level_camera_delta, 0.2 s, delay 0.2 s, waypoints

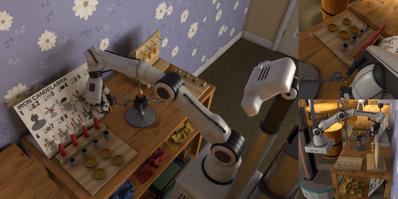R -200 1071 972, 33 93 19, -38 31 -87, 18, tips 22 39 176, 22 95 178, 9 62 100, -14 58 88, -31 56 81. Base. Camera 1154, 1 72 69, 100 -1 0

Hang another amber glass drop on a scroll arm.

R497483496500499505504t500497500i500501500m499500505r500500505l501500503 B500500500
